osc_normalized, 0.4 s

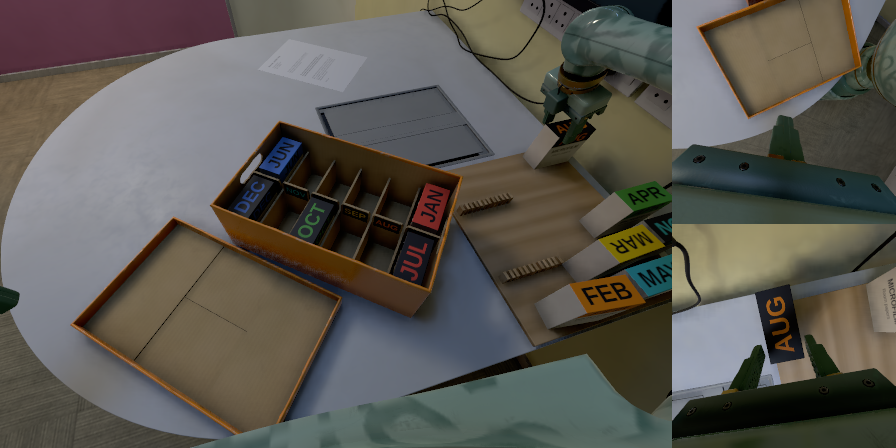R 580 -590 111, 3 -35 -94, -100 -9 0, 56. L 339 325 224, -8 -24 -97, -95 -27 14, 0. Base. Head -11 57. Camera 161 -14 545, 53 -11 -84, -20 -98 0

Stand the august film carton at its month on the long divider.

[0.002, -0.040, -0.058, 0.000, 0.000, 0.000, -0.02, 0.000, 0.000, 0.000, 0.000, 0.000, 0.000, 1.00, 0.000, 0.000, 0.000, 0.000, 0.000]
